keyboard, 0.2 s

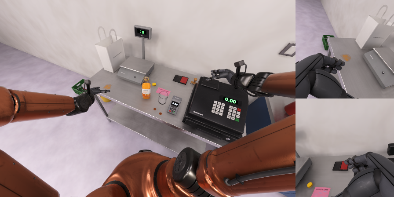R 326 353 437, -70 54 47, 62 13 78, 81, tips 13 -10 103, 18 89 104, 3 90 105, -11 90 102. L -258 444 424, 58 45 68, 82 -31 -49, 81, tips 13 10 103, 18 -89 104, 3 -89 105, -11 -90 102. Camera 768, 0 78 63, 100 0 0

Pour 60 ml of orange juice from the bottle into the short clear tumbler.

-
